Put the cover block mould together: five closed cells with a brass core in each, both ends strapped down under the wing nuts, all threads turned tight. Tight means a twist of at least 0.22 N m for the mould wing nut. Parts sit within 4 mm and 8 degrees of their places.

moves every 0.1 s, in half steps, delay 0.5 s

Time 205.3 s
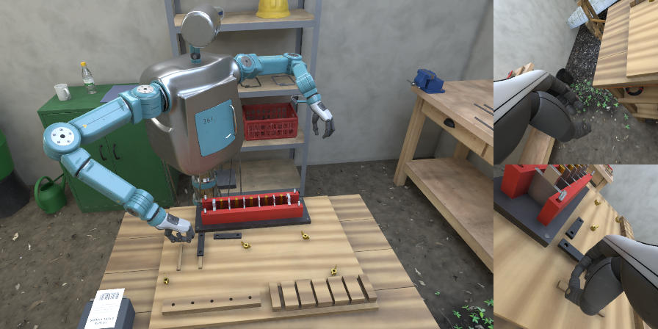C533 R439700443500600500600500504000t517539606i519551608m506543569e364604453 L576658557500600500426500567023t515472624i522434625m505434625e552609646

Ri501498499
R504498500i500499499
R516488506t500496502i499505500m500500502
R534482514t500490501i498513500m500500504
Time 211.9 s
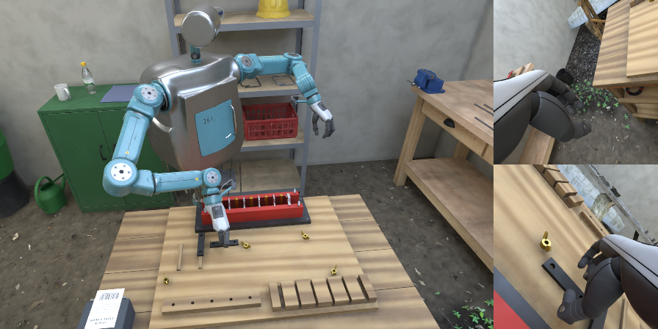C533 R475700446500600500524500403027t516518607i516576608m506543574e403630444 L576658557500600500426500567023t515472624i522434625m505434625e552609646

hold
hold
R500510500t501503500i501497500
R500520500501498502500t501505500i501495500
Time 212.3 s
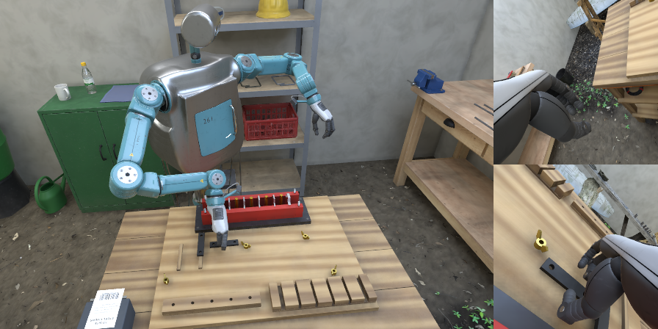C533 R475702445500600500510500401027t516518607i516576608m506543574e406634446 L576658557500600500426500567023t515472624i522434625m505434625e552609646

R500524500i501495500
R500520500i500495500
R500512500i500495500
Rt500501500i500495500
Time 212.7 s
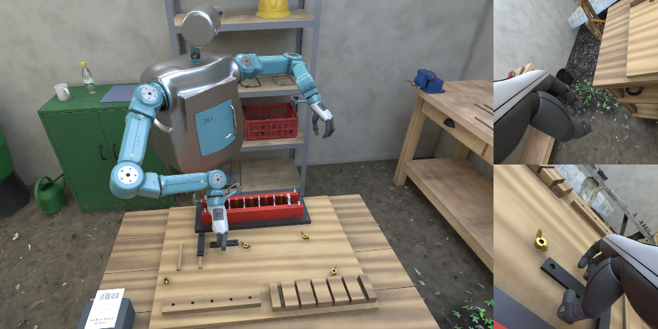C533 R475702445500600500510500400027t516518607i516576608m506543574e406634446 L576658557500600500426500567023t515472624i522434625m505434625e552609646

R499504503500500500500t500496500i501495500
Ri501496501
R499504503i501496500
Ri500496500
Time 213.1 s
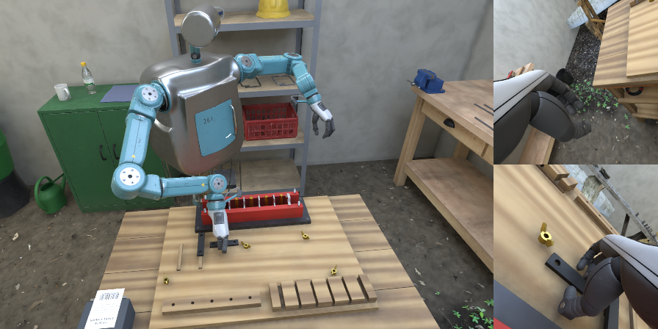C533 R475706445500600500510500401018t517523607i517569607m506543574e407635447 L576658557500600500426500567023t515472624i522434625m505434625e552609646

Ri500496500
Ri500496501
R499506503t500501500i500499500
Rt500504500i500497499m500500498
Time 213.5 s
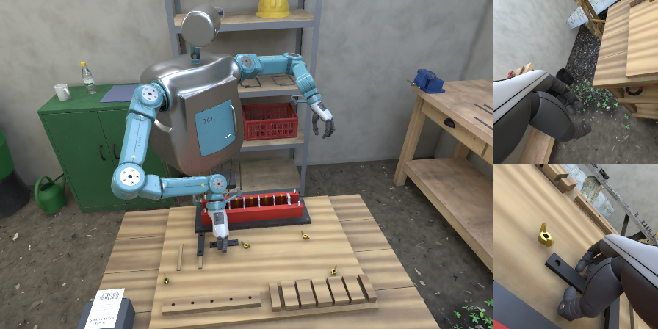C533 R475706445500600500510500401018t517520606i518564607m506543574e407636447 L576658557500600500426500567023t515472624i522434625m505434625e552609646

R500502504t500507499i501495498m500500497e506494498
R499496503t500507499i501495498m500500497
R500488500t501507499i501494498m500500497
R500480500t501506498i501493497m500500497
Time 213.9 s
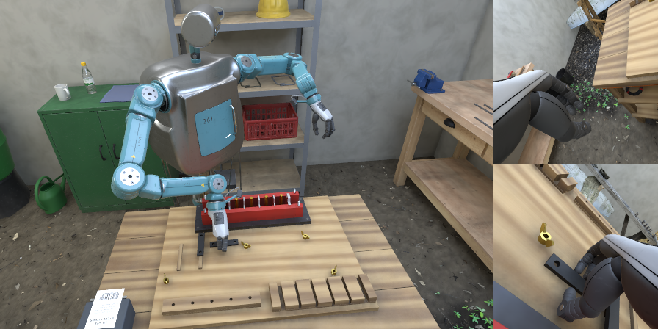C533 R475706445500600500510500401017t517520606i518560607m506543574e407636447 L576658557500600500426500567023t515472624i522434625m505434625e552609646

R500468500500498500500i501491497m500500497
R497460499500496500500m500500497
R488464497500486500500t499504497m500500497
R480476498500474500500
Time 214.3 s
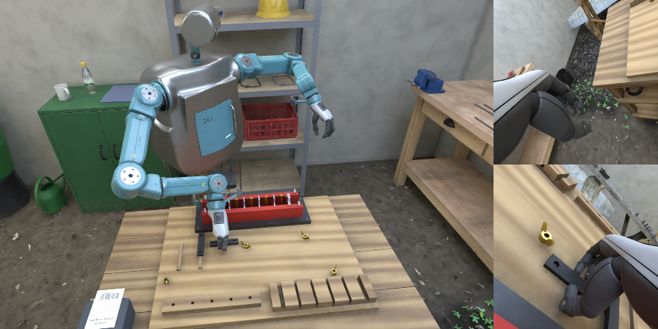C533 R475706445500600500510500401010t517526606i518559607m506543571e407634446 L576658556500600500426500567023t515472624i522434625m505434625e552608646

R471488497500466500500i502491495m500500497
R468496496500462500500
R468498496500460500500
R468500496500460500500m500501499
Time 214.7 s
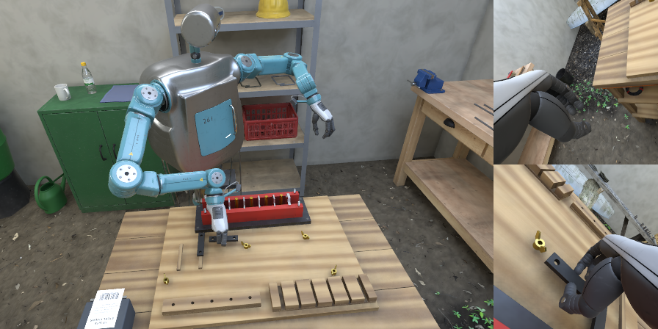C533 R474699445500600500515500401009t518527607i518560609m506543567e404631445 L576658557500600500426500567023t515472624i522434625m505434625e552608646

R468500496500462500500
R468498496500462500500
R468498496500460500500
R468500496502460499500
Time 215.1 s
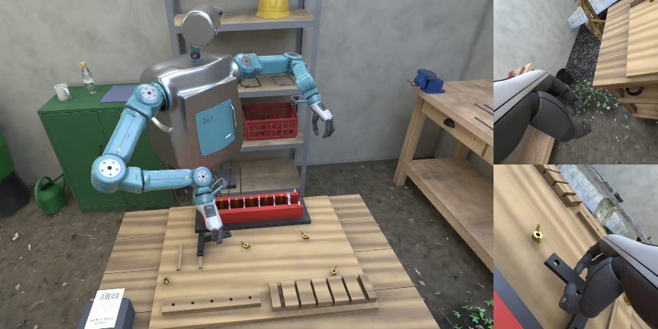C533 R468697445500600500541500409009t518527607i518560609m506543564e392624444 L576658556500600500426500567023t515472624i522434625m505434625e552608646

R468500496502462499500
R468498496500462500500
R468498496500460500500
R468498496500460500500
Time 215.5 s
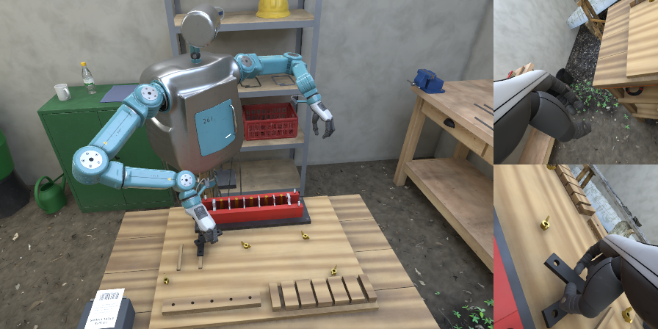C533 R462697444500600499562500422010t518527607i518560609m506544563e383619445 L576658557500600500426500567023t515472624i522434625m505434625e552608646

R468500496501462502500
R469500498501462502500
R469502498500460500500
R469502498500460500500
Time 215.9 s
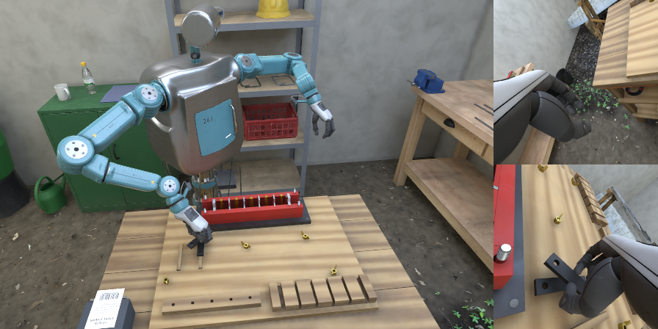C533 R455697443500600499582500443010t518527607i518560609m506544563e373612448 L576658557500600500426500567023t515472624i522434625m505434625e552608646

R471506497500464500500
R475506497500468500500
R477508497500470500500t498504497m500501499
R478508499500472500500
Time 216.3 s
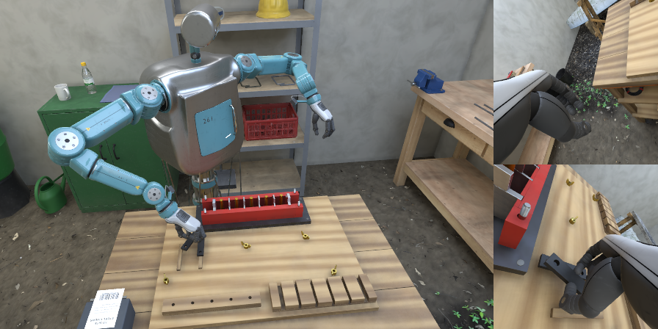C533 R447697443500600500596500472010t518527607i518560609m506544563e366605452 L576658557500600500426500567023t515472624i522434625m505434625e552608646

R482510499500476500500
R489510500500482500500
R494508500
R496504502500496500500
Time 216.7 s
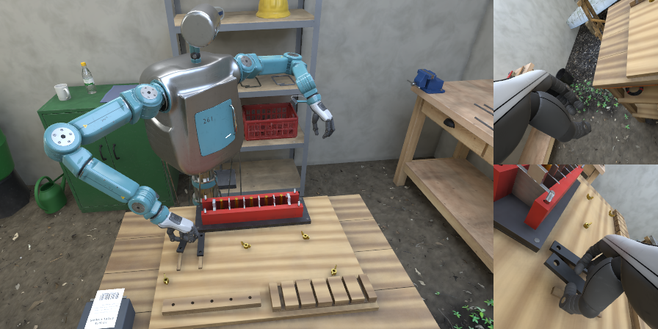C533 R441698442500600499600500496010t518527607i518560609m506544563e364604453 L576658557500600500426500567023t515472624i522434625m505434625e552608646

hold
R500500500
hold
R500502500503500501500
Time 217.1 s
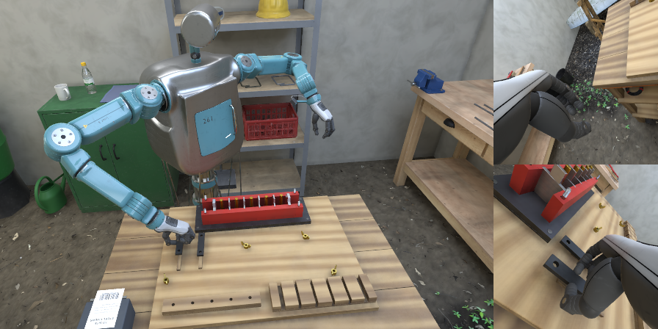C533 R439700442500600499600500508010t517527608i518560609m506545562e364604453 L576658556500600500426500567023t515472624i522434625m505434625e552608646

R500508500506500500500
R500512500506500498500
R500514500504500498500
R500510500
hold
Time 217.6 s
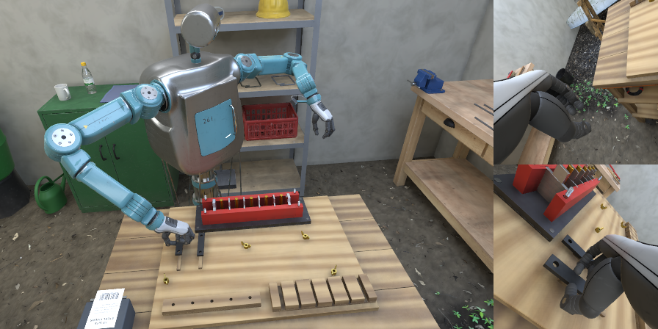C533 R439701442500600499600500509010t517527608i518560609m506545562e365604453 L576658556500600500426500567023t515472624i522434625m505434625e552608646

R500500500
hold
hold
Rt500502499i501494497
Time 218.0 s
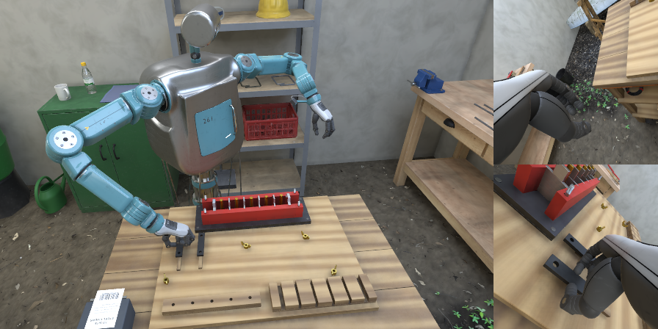C533 R439703442501600503600499509010t517527608i518560609m506545562e366606452 L576658556500600500426500567023t515472624i522434625m505434625e552608646

R500498500t500501500i500499500
Rt500499500i500501500
Rt500498500i500502500
Rt500497500i500502499
Rt500497500i500502499
Rt499493500i499510499m500499504
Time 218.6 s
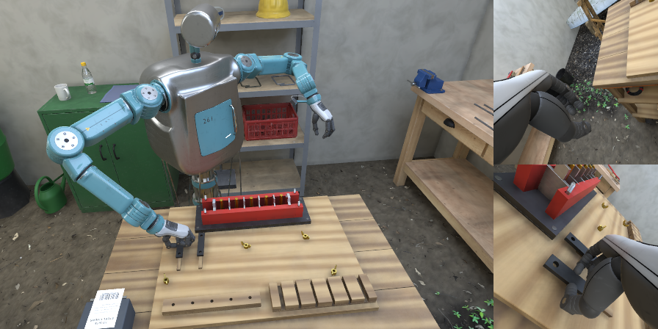C533 R439704442501600503600499509010t517527608i518560609m506545562e366606452 L576658557500600500426500567023t515472624i522434625m505434625e552608646

Rt499495499m500499506
Rt500499498
R500498500i499502500m500500506
R500486500t500502499m500500506
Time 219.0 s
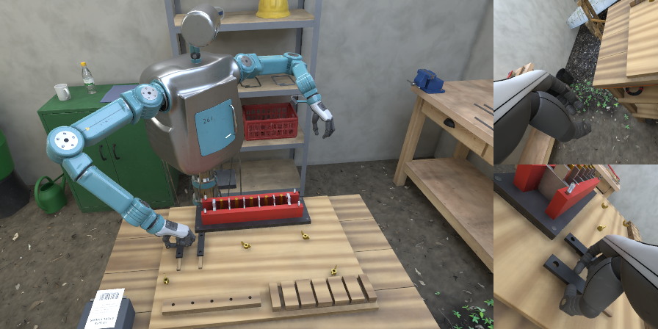C533 R439703442501600503600499509013t517525608i518562609m506545562e366606452 L576658557500600500426500567023t515472624i522434625m505434625e552608646

R500474500
R500462500t500501500m500500503
R500458500
R500464500
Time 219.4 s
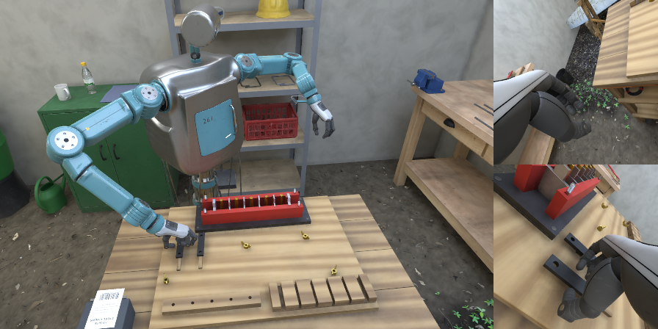C533 R439703442501600503600499509023t516520607i517571608m506544568e366606452 L576658557500600500426500567023t515472624i522434625m505434625e552608646

R500476500
R502488499
hold
hold
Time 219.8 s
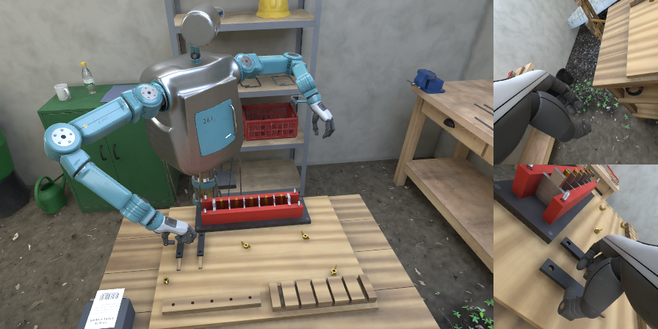C533 R439699442501600503600499509021t516522606i517572608m506544573e364603453 L576658557500600500426500567023t515472624i522434625m505434625e552608646

hold
Rt501498503i500503505m500500504
Rt501490513i500514514m499501520
Rt501478517i501526516m498522542
